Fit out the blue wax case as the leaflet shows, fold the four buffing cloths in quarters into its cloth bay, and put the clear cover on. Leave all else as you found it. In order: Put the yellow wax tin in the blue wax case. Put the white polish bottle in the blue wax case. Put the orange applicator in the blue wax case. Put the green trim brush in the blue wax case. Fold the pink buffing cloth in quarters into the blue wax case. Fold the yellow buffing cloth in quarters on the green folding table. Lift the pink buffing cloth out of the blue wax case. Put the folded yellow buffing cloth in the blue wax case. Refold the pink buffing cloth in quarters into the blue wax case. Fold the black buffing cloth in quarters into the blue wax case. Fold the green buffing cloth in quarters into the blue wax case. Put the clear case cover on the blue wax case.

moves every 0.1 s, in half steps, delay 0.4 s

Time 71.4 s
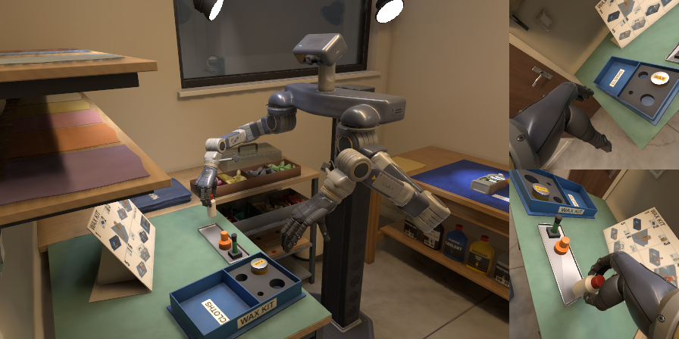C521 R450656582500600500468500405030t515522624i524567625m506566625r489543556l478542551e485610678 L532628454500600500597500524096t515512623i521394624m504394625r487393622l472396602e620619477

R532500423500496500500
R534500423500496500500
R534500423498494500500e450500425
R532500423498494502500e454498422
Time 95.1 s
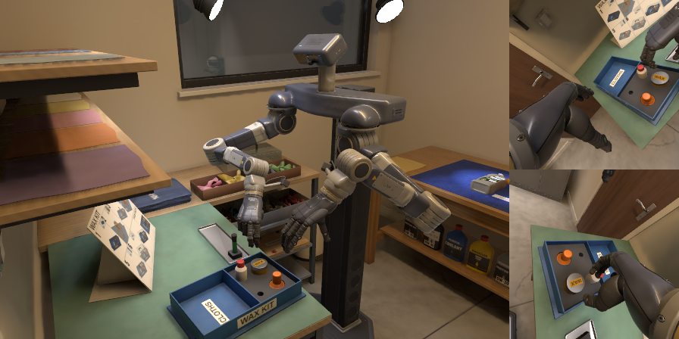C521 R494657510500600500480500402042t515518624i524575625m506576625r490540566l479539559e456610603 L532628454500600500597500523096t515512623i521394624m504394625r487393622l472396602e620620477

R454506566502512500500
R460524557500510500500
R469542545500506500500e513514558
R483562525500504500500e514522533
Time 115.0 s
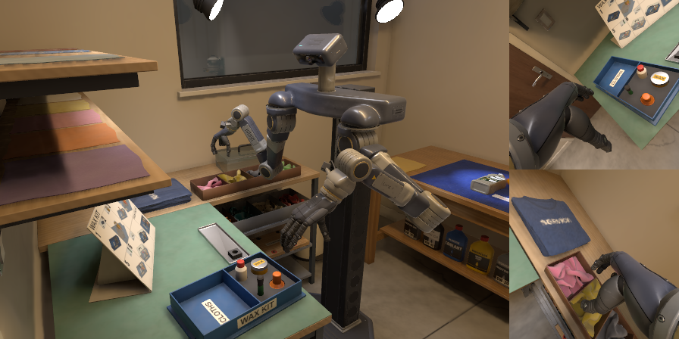C521 R452638673500600500414500551061t515509624i523585625m506585625r490540566l478539559e514652652 L532628454500600500597500524096t515512623i521394624m504394625r487393622l472396602e619620477

R467556520t500506500i500496500m500496500r500500499l500500499e503508472
R469554520500496502500t500497500i500501500m500500501r500500501l500500501e501506474
R469552520500494502500i500501500m500501500e500506482
R467554520e502504490
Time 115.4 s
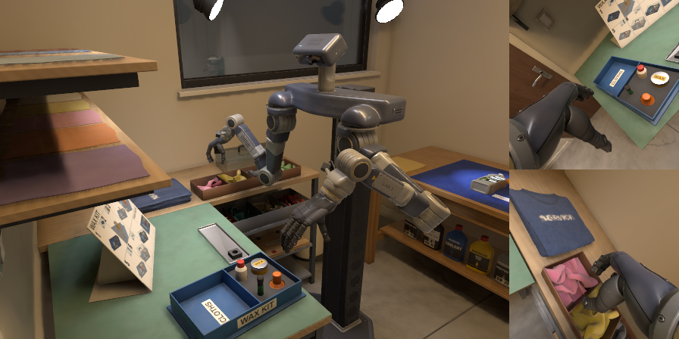C521 R444651677501600500412501548052t515515624i523581625m506581625r490540565l479539559e513656642 L532628454500600500597500524096t515512623i521394624m504394625r487393622l472396602e619620477

R468554518502496500500
R475542515502496500500
R484528511
R493514507
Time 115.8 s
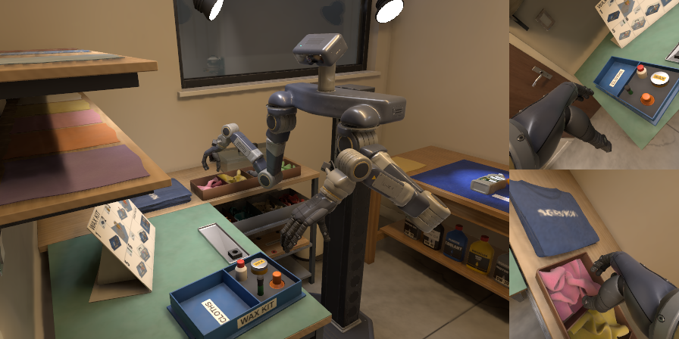C521 R437663681500600499411501545054t515513624i523582625m506582625r490540566l479539559e513657639 L532628454500600500597500524096t515512623i521394624m504394625r487393622l472396602e620620477

hold
hold
hold
hold
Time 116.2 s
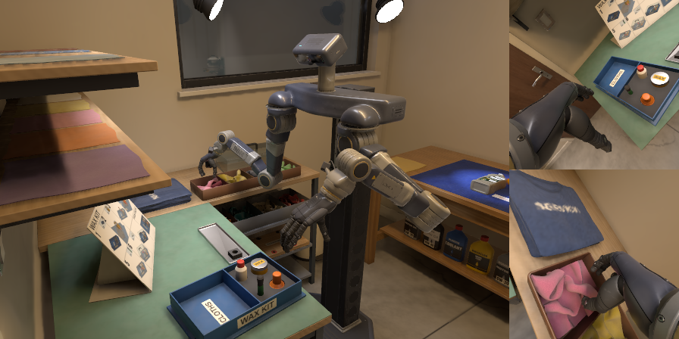C521 R433670684501600500410501543055t515512624i523582625m506582625r490540566l479539560e513657638 L532628454500600500597500524096t515512623i521394624m504394625r487393622l472396602e620620477

R502498500500498500500
hold
hold
hold
hold
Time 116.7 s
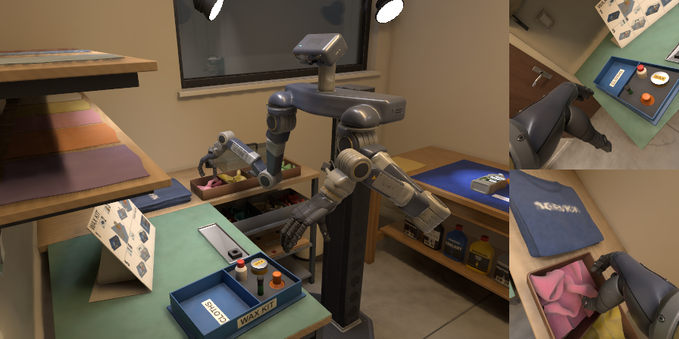C521 R433670683500600500410500543055t515512624i523582625m506582625r490540566l479539560e513657638 L532628454500600500597500524096t515512623i521394624m504394625r487393622l472396602e620620477

R502512502
R504522501
R506526499
R504524501
R504516501
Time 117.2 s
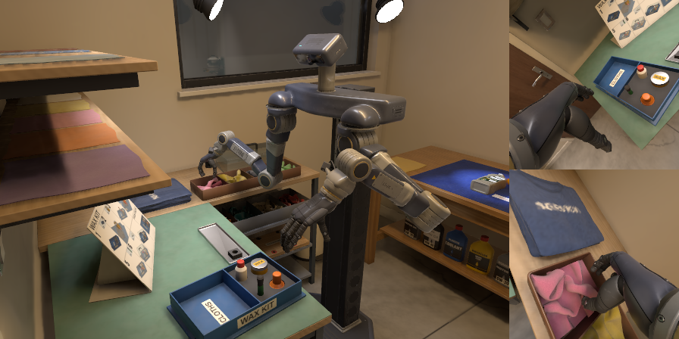C521 R433670684500600500410500543055t515512624i523582625m506582625r490540566l479539560e514657638 L532628454500600500597500524096t515512623i521394624m504394625r487393622l472396602e620620477

hold
hold
hold
R500506500
